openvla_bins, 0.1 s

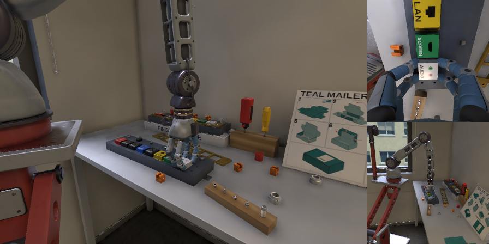R 1 129 589, 1 97 25, 60 -21 77, 33, tips 18 -24 146, 18 26 146, -18 25 146, -18 -24 145. Camera 324, -1 -97 -25

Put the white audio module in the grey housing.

128 128 128 128 128 128 61 128 117 131 128 144 133 128 143 133 128 114 132
